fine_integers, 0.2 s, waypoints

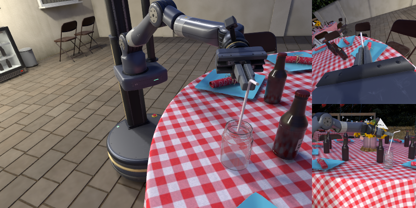R 895 48 272, 85 -47 -22, -48 -87 0, 5. Camera 1195 -265 472, -82 27 -51, 37 93 -10
89486,4810,27213,21627,-5621,17352,464

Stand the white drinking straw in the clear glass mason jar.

89378,4875,22859,22046,-5691,16885,645
